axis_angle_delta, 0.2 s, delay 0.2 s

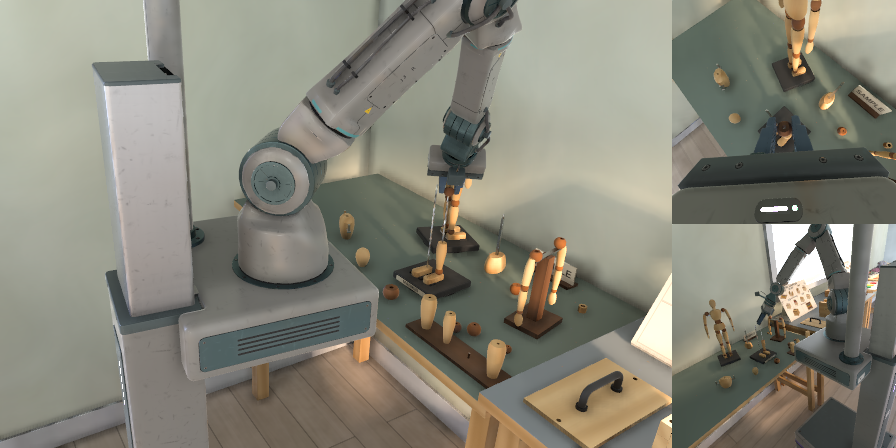R 509 171 245, 32 52 -80, 85 -52 0, 21. Base. Camera -261 -812 703, 41 81 -41, 90 -44 4

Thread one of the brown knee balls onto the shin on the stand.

position: 0.0 0.0 -7.0; gripper: 1.7
base: 0.0 0.0 0.0
